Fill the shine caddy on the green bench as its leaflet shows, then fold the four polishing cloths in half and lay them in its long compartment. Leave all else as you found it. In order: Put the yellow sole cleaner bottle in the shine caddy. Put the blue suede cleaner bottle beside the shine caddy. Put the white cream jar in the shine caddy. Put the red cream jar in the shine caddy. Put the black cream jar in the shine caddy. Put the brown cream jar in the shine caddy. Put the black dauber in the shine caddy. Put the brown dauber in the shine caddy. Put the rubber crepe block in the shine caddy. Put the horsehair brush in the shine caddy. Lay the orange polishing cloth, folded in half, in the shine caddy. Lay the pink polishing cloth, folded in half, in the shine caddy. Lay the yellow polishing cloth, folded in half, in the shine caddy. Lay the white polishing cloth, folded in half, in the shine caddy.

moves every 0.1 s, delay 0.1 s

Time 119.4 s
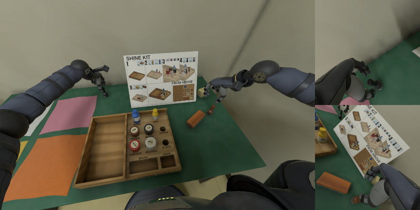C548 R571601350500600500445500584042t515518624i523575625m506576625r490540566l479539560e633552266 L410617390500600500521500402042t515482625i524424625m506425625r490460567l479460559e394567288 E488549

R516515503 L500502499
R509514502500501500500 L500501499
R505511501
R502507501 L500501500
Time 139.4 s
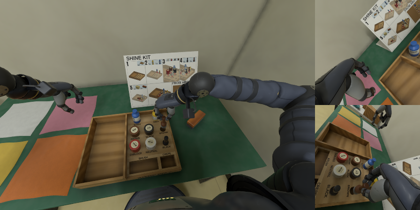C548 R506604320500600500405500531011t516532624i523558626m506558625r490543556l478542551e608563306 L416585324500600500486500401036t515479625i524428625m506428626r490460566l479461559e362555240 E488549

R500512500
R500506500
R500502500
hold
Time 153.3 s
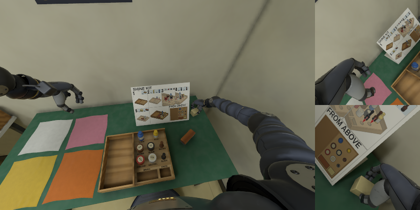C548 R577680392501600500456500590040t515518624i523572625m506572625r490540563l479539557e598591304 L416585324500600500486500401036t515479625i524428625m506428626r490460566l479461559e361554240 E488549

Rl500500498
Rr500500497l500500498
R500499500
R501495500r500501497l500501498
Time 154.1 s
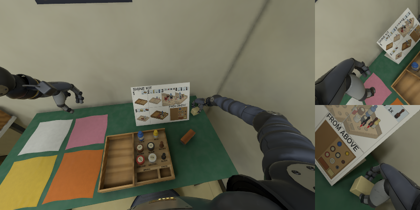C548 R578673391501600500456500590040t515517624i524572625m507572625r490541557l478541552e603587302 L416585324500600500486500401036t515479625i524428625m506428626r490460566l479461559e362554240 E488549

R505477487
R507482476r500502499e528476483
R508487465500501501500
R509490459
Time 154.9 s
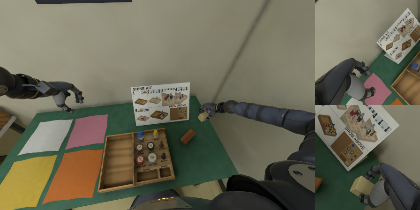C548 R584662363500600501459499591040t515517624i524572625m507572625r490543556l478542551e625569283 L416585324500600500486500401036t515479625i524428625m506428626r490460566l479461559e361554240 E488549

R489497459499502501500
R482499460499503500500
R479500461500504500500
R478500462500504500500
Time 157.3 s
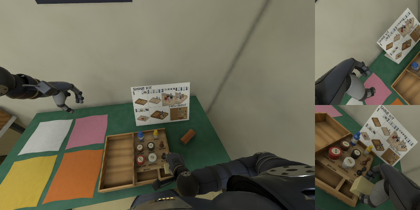C548 R513663284501600498484502599040t515517624i524572625m507572625r490543556l478542551e597616275 L416585324500600500486500401036t515479625i524428625m506428626r490460566l479461559e362554240 E488549

R490516496
R494515498
R496511499
R498506499
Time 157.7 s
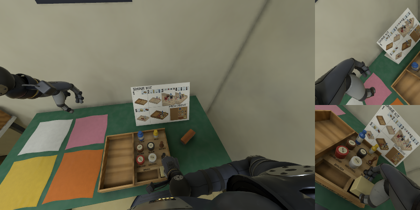C548 R510669283500600498484502599040t515517624i524572625m507572625r490543556l478542551e594619273 L416585324500600500486500401036t515479625i524428625m506428626r490460566l479461559e361554240 E488549

hold
hold
hold
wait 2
R500500500501501500500
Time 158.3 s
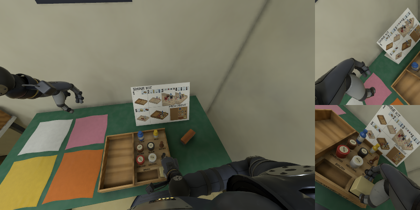C548 R510670283500600498484502599040t515517624i524572625m507572625r490543556l478542551e594619273 L416585324500600500486500401036t515479625i524428625m506428626r490460566l479461559e361554240 E488549

R500500500501501499500
hold
hold
R500501500501500499500
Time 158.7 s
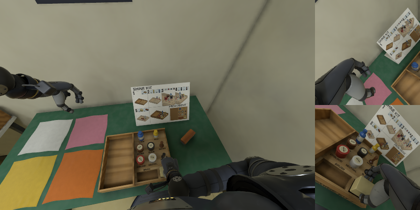C548 R510670283501600499485502599040t515517624i524572625m507572625r490543556l478542551e593620273 L416585324500600500486500401036t515479625i524428625m506428626r490460566l479461559e362554240 E488549

hold
R500501500501500499500
R500501500
hold
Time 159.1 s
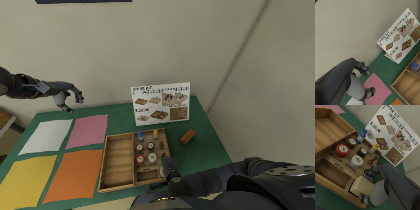C548 R510670283503600500485500599040t515517624i524572625m507572625r490543556l478542551e593620272 L416585324500600500486500401036t515479625i524428625m506428626r490460566l479461559e362554240 E488549

R500502500
R500503500
R500503500
R500503500
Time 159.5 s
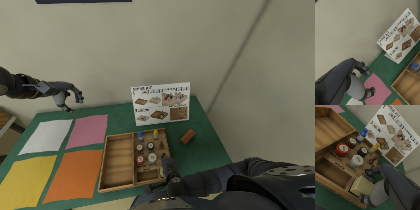C548 R510672283503600500485500599040t515517624i524572625m507572625r490543556l478542551e592620272 L416585324500600500486500401036t515479625i524428625m506428626r490460566l479461559e362554240 E488549

R500503500
hold
R500501500
hold
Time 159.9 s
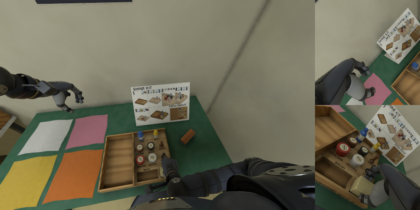C548 R510672283503600500485500599040t515517624i524572625m507572625r490543556l478542551e592620272 L416585324500600500486500401036t515479625i524428625m506428626r490460566l479461559e362554240 E488549

hold
hold
R500502499
R500503499
R500505500
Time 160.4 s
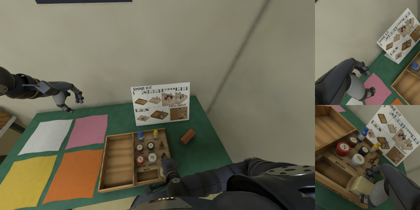C548 R510673283503600500485500599040t515517624i524572625m507572625r490543556l478542551e592621272 L416585324500600500486500401036t515479625i524428625m506428626r490460566l479461559e362554240 E488549

R500506500501501500500
R500507500e498500501
R500507499500500500500
R500505500
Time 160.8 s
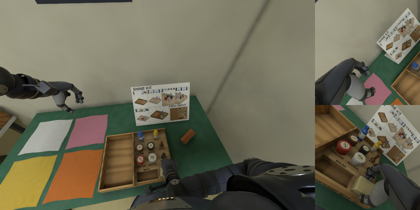C548 R510677283503600501486499599040t515517624i524572625m507572625r490543556l478542551e592621272 L416585324500600500486500401036t515479625i524428625m506428626r490460566l479461559e362554240 E488549

R500503499
R500502500
hold
hold
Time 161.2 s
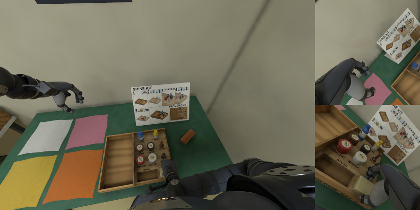C548 R510678283503600501486500599040t515517625i524572625m507572625r490543556l478542551e592621272 L416585324500600500486500401036t515479625i524428625m506428626r490460566l479461559e362554240 E488549

Rt500507500i500497500
Rt500502500i500499500m500499500
Rt500499500i500501500m500501500
Rt500498500i500502500m500502500
Rt500497500i500504500m500504500
Rt500496500i500505500m500505500
Ri500506500m500506500r500498504l500499504
Rt500499500l500499503
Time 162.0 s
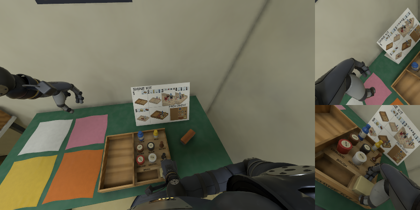C548 R510678283503600501486500599048t515513625i524576625m507576626r490543556l478542551e592621272 L416585324500600500486500401036t515479625i524428625m506428626r490460566l479461559e362554240 E488549

Rt500501500r500498507l501498505
Rr500500504l500500503
Rr500500504l500500503
Rr500500502l500500502
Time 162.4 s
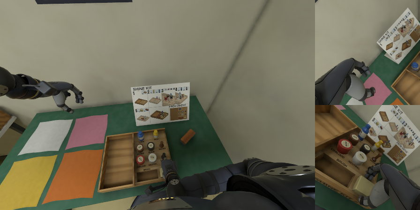C548 R510678283503600501486500599052t515513625i524580625m507580625r490541562l478540556e592621272 L416585324500600500486500401036t515479625i524428625m506428626r490460566l479461559e362554240 E488549

Rr500500502
Rr500500502l500500501
Rl501500501
R500499500r500499501
R500495500
R500491499l500499501
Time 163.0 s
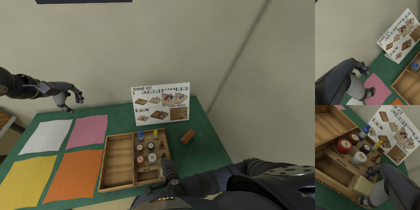C548 R510677283503600501486500599052t515513625i524580625m507580625r490540566l479540559e592621272 L416585324500600500486500401036t515479625i524428625m506428626r490460566l479461559e362554240 E488549

R500485499
R501480499
R502476500
R504474502500499500500e504495508
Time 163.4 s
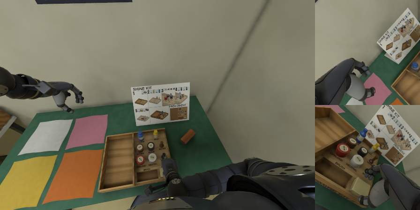C548 R510670283503600501486500599052t515513625i524580625m507580625r490540566l478539559e592621272 L416585324500600500486500401036t515479625i524428625m506428626r490460566l479461559e362554240 E488549

R513480509500496500500
R524488516500493500500
R532495521500491501500
R536499522499491501500t500496500i499504500m500504500
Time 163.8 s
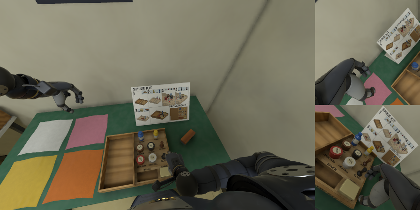C548 R519663289502600501477500597052t515513625i524580625m507580625r490540566l478539559e604610276 L416585324500600500486500401036t515479625i524428625m506428626r490460566l479461559e362554240 E488549

R536500523499490501500t500493500i499507500m500507500
R535499523500490501500
R534500525500490501500i500504500e531450500
R531501527500490501500e524454500
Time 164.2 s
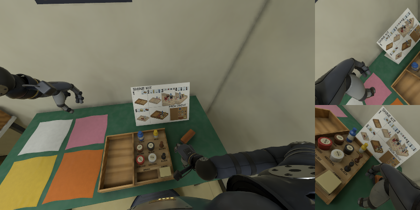C548 R532663297501600501464500593064t515507625i523586625m507586625r490540566l478539559e617594276 L416585324500600500486500401036t515479625i524428625m506428626r490460566l479461559e361554240 E488549

R525502532500490501500
R520503536499490500500
R516504539500490500500
R514504540500489500500
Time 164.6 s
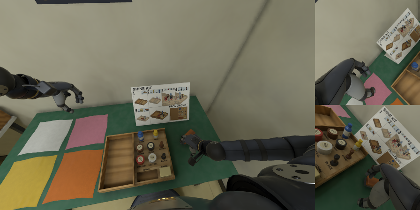C548 R543664314501600500449500586066t515506625i523587625m507587625r490540566l478539559e625577277 L416585324500600500486500401036t515479625i524428625m506428626r490460566l479461559e361554240 E488549

R514504540500489500500
R514504540500490501500
R514506538500490501500
R512509534500491500500
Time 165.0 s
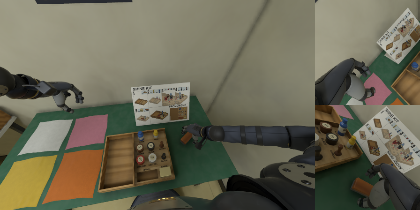C548 R550666331500600500436500577066t515506625i523587625m507587625r490540566l478539559e624573281 L416585324500600500486500401036t515479625i524428625m506428626r490460566l479461559e362554240 E488549

R508515523501494500500
R504522511
R501524502500499500500
R500522500
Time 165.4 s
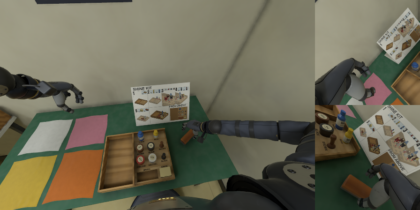C548 R552674337500600500432500573066t515506625i523587625m507587625r490540566l478539559e621577285 L416585324500600500486500401036t515479625i524428625m506428626r490460566l479461559e362554240 E488549

R500517499
R500512500
R501506500
hold
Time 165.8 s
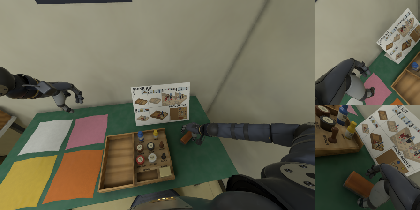C548 R552680337500600500432500573066t515506625i523587625m507587625r490540566l478539559e620580286 L416585324500600500486500401036t515479625i524428625m506428626r490460566l479461559e361554240 E488549

hold
Rt500504500i500496500m500496500
Rt500505500i500495500m500495500
Rm500495500
Rt500504500i500495500m500495500
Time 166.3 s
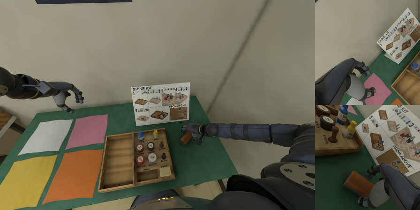C548 R552680337500600500432500573060t515509625i523584625m507584625r490540566l478539559e620581286 L416585324500600500486500401036t515479625i524428625m506428626r490460566l479461559e362554240 E488549

Rt500504500i500495500m500495500
Rt500504500i500495500m500495500
Rt500504500i500495500m500495500
Rt500504500i500495500m500495500
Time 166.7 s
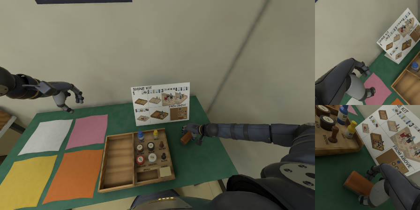C548 R552680337500600500432500573049t515514625i523578625m507578626r490540566l478539559e620581286 L416585324500600500486500401036t515479625i524428625m506428626r490460566l479461559e362554240 E488549

Rt500504500i500495500m500494500
Rt500504500i500495500m500494500
Rt500499500i500495500m500499500
Rt500504499i500499499m500498499
